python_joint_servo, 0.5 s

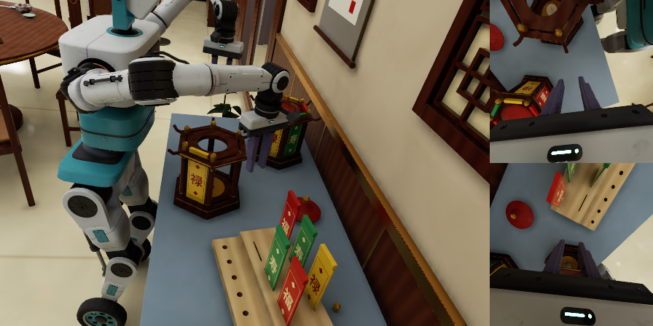R joints 124 38 -120 89 -64 83 -86, 502 -231 277, 0 0 -100, -78 -62 0, 32. L joints 142 38 -118 118 -52 80 149, 350 150 328, 0 0 -100, -99 13 0, 35. Torso joints 384. Base. Camera 431 -1027 834, 4 82 -57, 99 5 15
right.servo_j([2.160, 0.662, -2.102, 1.546, -1.111, 1.452, -1.509])
right.gripper.move(0.032)
left.servo_j([2.481, 0.658, -2.062, 2.054, -0.899, 1.397, 2.598])
left.gripper.move(0.035)
torso.move(0.384)
base.move(0.000, 0.000, 0.000)

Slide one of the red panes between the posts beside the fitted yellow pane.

right.servo_j([1.958, 0.459, -2.099, 0.897, -1.089, 1.526, -1.604])
left.servo_j([2.482, 0.659, -2.061, 2.053, -0.897, 1.399, 2.597])
